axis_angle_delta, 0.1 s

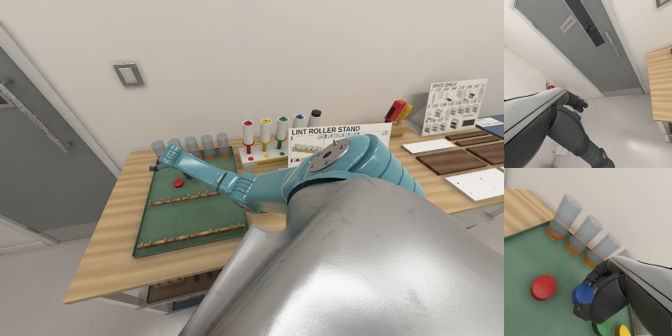R 582 -356 59, 1 0 -100, 59 -81 0, 34, tips 15 22 124, 22 71 126, 4 71 125. L 458 334 529, 0 0 -100, -100 0 0, 96, tips 15 12 123, 21 -106 124, 4 -106 125. Base. Head -58 46. Camera 78 -68 617, 37 -59 -72, -85 -53 0

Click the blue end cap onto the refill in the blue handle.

right position: -0.2 -1.0 5.2; rotation: 0.00 0.00 -1.00 0.5; gripper: 2.0; thumb: 0.3 3.3 -1.1; index: -0.1 -2.4 -0.7; middle: 0.1 -1.2 -0.4
left position: 0.0 0.0 0.0
